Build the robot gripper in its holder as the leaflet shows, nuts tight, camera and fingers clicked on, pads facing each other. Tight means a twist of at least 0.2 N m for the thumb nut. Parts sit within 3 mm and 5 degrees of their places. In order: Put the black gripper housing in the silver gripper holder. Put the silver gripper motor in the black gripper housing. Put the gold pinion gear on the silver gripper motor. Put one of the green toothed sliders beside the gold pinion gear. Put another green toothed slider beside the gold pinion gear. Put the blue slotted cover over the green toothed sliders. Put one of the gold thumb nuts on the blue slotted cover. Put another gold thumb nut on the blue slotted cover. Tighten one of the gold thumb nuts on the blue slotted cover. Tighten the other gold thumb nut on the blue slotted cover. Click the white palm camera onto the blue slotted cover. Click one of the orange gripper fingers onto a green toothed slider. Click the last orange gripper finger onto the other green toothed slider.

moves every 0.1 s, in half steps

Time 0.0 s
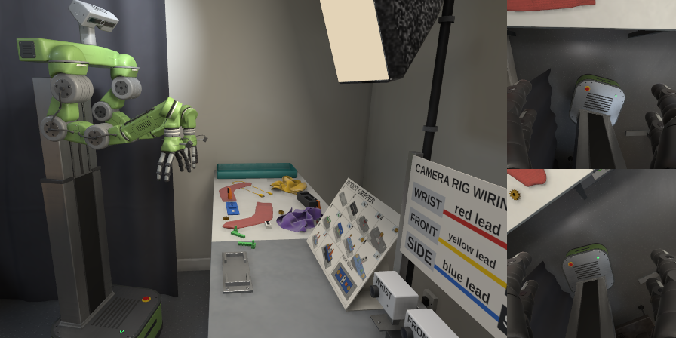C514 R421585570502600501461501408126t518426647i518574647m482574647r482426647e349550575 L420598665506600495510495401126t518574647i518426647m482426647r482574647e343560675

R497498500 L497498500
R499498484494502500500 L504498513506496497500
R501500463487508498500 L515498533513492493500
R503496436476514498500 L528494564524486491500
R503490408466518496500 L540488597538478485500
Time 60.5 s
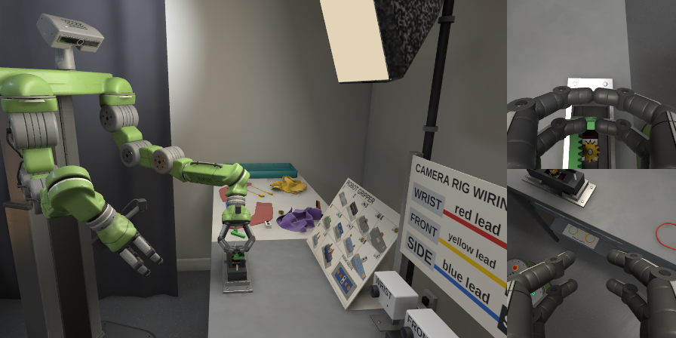C514 R438602431547582534558500419034t518475647i518525647m482525647r482475647e361573466 L488625483505582443401499490000t518508630i518495630m482489631r482511631e418569558

L499528501504500499500
L497524503504500499500
L497514503
L497508503
L497508503
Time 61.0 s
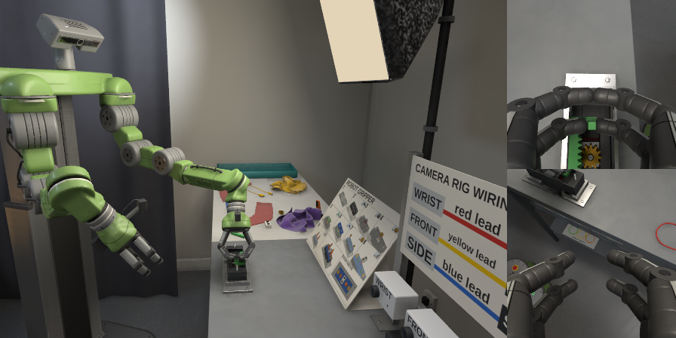C514 R438602431547582534558500418034t518475647i518525647m482525647r482475647e361573466 L488631483505583445401500490000t518508630i518495630m482489631r482511631e419570557

L497512503
L497514503
L498510504
hold
L500502503
hold
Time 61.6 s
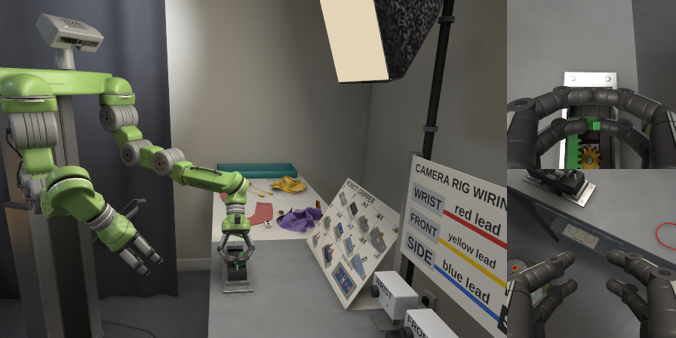C514 R438602431547582534558500418034t518475647i518525647m482525647r482475647e361573466 L488633483506583445401500490000t518508630i518495630m482489630r482513632e419570557

Lm500504499
L498496504
L498488504
L500482503
L497482503
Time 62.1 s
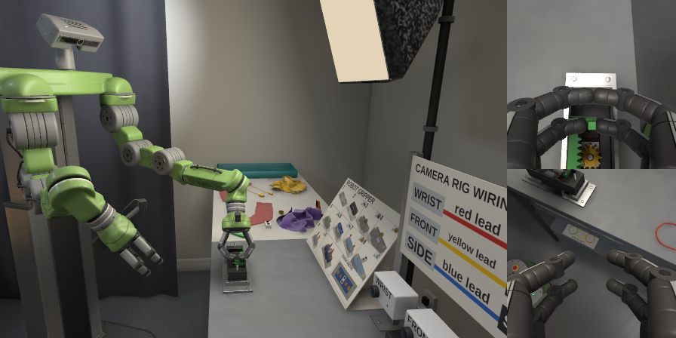C514 R438602431547582534558500419034t518475647i518525647m482525647r482475647e361573466 L489631483506583445401500490000t518508630i518495630m482489631r482511631e419570557

L497486503
hold
hold
hold
L499502501503500503500
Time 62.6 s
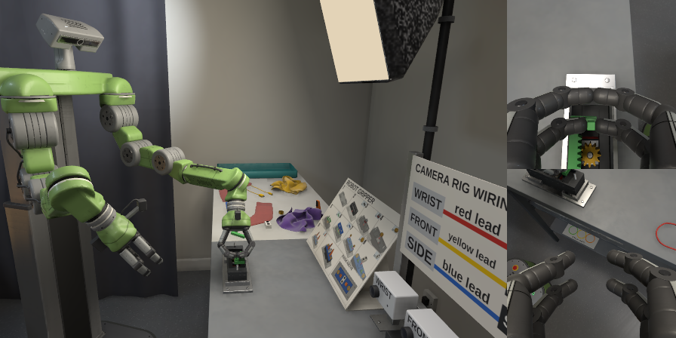C514 R438602431547582534558500418034t518475647i518525647m482525647r482475647e361573466 L488630483505584445401500490000t518508630i518495630m482489631r482511631e419569557

Re503498497 L500504500507498507500e517486486
L499504501
L498504504
L498506504
L497506503
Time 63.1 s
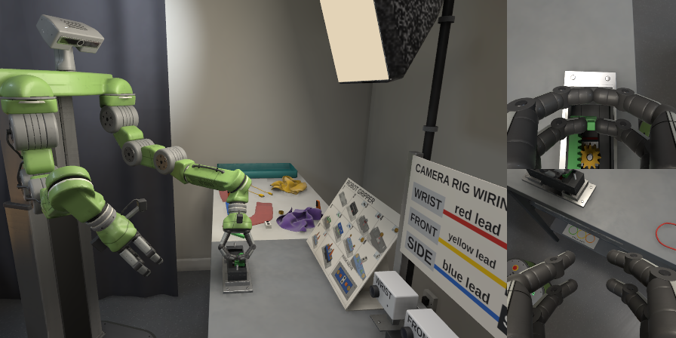C514 R438602431547582534558500418034t518475647i518525647m482525647r482475647e361573466 L489632483503585448401497489000t518508630i518495630m482489631r482511631e421568556

L497508503
L497512503
hold
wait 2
Lt500500499i500500499m500503498r500497498
Lt500505501i500494500m500498499r500502499
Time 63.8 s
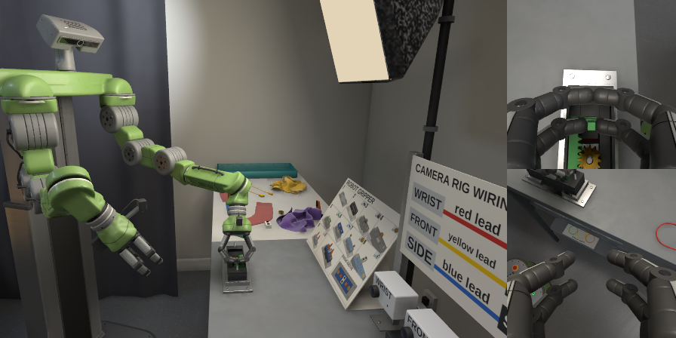C514 R438602431547582534558500418034t518475647i518525647m482525647r482475647e361573466 L489634483503585448401497489000t518508630i518494629m482489631r482511631e421569556

Lt500511501i500487501m500492500r500508500
Lt500512501i500486501m500491500r500510500
Lm500492500
Lr500504500
hold
Li500499500
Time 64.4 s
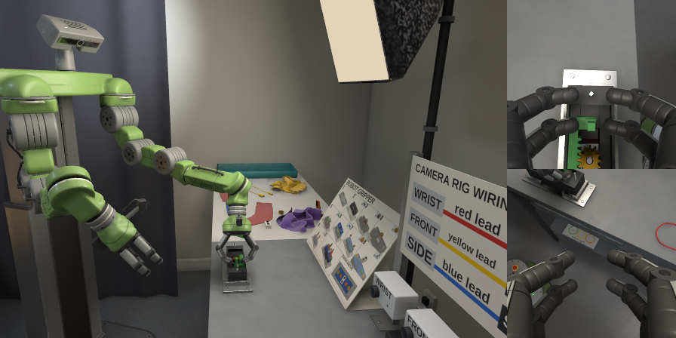C514 R438602431547582534558500418034t518475647i518525647m482525647r482475647e361573466 L489634483503585448401497489026t518521631i518479630m482479630r482521631e421569556

hold
hold
L500472503
L498446507t500499500e497488503
L497436528501494499500t500497499i500504499m500503499r500496499e484498518
L493442554503486500500t500498500i500501500m500502500r500499500e477514531
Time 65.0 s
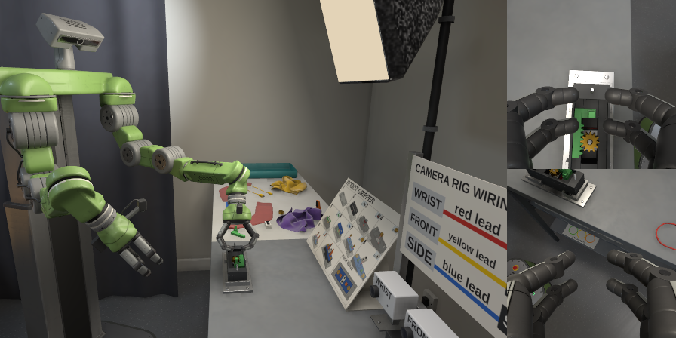C514 R438602431547582534558501419034t518475647i518525647m482525647r482475647e361573467 L489623487506586448401498485023t518520630i518481630m482480630r482519630e419568558

Re501500499 L494464578500478500500t500498499i500503499m500503499r500497499e467526546
Re503506497 L494492597500474500500t500500501i500499500m500500501r500501500e458538554
L495504605501472501500t500501500
L496506606501470501500i500499501
L495506605501470499500
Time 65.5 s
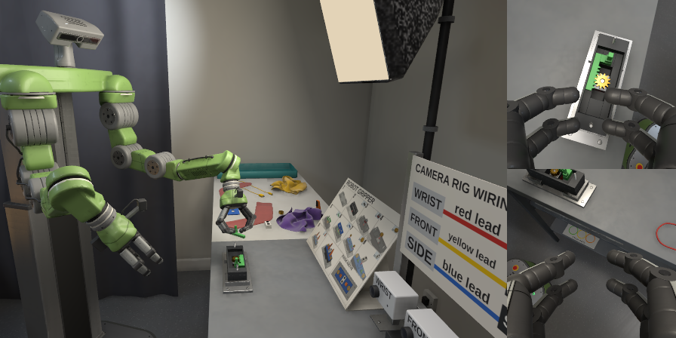C514 R438602431547582534558501419034t518475647i518525647m482525647r482475647e361573466 L488621513519586452408498461023t518520630i518480630m482481631r482520630e407577572

L495506605501472499500
L495504605500472500500
L496504603500470500500
L495506605503470500500
L495506605503470500500
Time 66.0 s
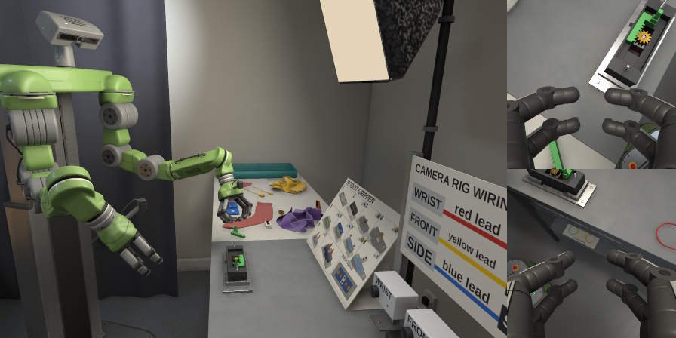C514 R438602431547582534558501419034t518475647i518525647m482525647r482475647e361573466 L487622538531585458420499440024t518520630i518480631m482480631r482520630e394583583

L496506603500470500500
L496506603499470499500
L495504602501470499500
L495506596501472499500
L497514572501480499500
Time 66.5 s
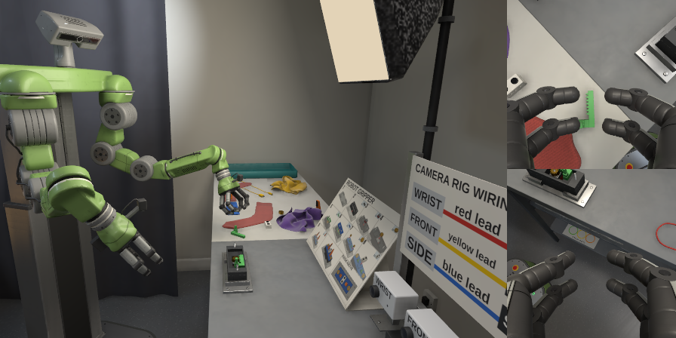C514 R438602431547582534558500419034t518475647i518525647m482525647r482475647e361573466 L486624567543585469441500419024t518520630i518480631m482480631r482520630e384586590

L498522544501488499500
L500518520
L500506506500498500500
hold
hold
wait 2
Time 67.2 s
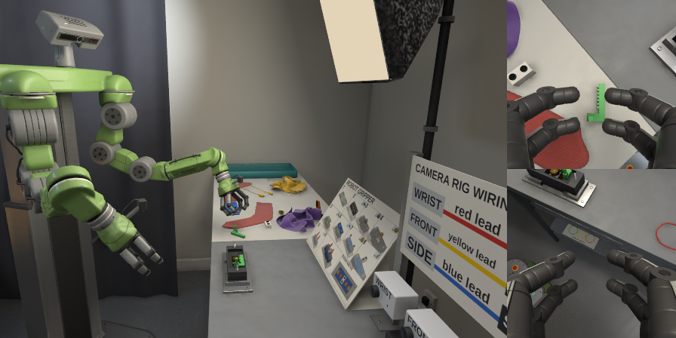C514 R438602431547582534558500419034t518475647i518525647m482525647r482475647e361573466 L486627571544585470444500417024t518520630i518480631m482480631r482520630e382587591

hold
L497498500
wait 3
L499526501
L499554501
L499564501
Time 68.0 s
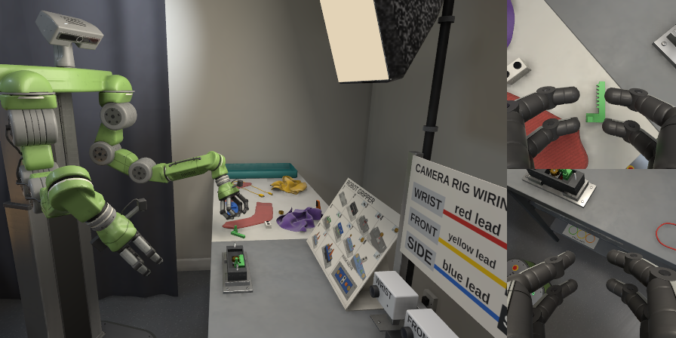C514 R438602431547582534558500418034t518475647i518525647m482525647r482475647e361573466 L486633570544585470444500417024t518520630i518480631m482480631r482520630e382589591

L500558503
L499544501
L499528501t500497501i500503500m500503500r500498501
L499512501t500495501i500505500m500505500r500496501
L497502500500498500500t500495500i500505500m500505500r500495500
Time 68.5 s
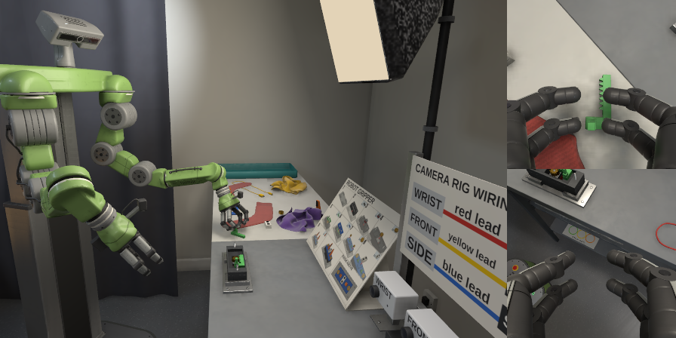C514 R438602431547582534558500418034t518475647i518525647m482525647r482475647e361573466 L486643570544585470444500417019t518517631i518483631m482483631r482518631e382592591

L497498500t500496500i500505500m500505500r500495500
L499498501t500497500i500505500m500505500r500495500
Lt500497500i500505500m500505500r500495500
Lt500497500i500505500m500505500r500495500
Lt500496500i500505500m500505500r500495500
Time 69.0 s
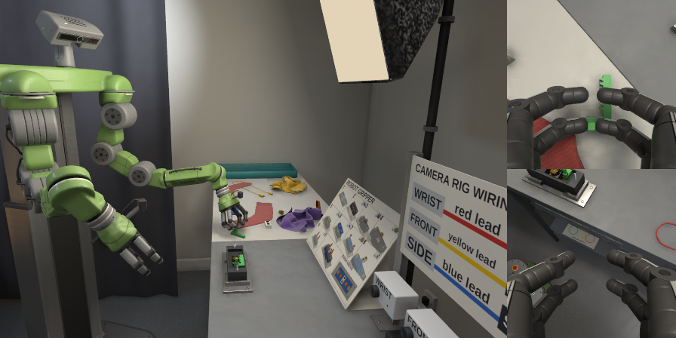C514 R438602431547582534558500418034t518475647i518525647m482525647r482475647e361573466 L486643570544585471445500417006t518512631i518490631m482489631r482512631e381592591

Lt500496500i500505500m500501500r500500499
Lt500496500i500505500m500500499r500500499
Lt500495500
Lt500500499i500501499m500503498r500498499
Lt500499498i500503497m500505498r500496498
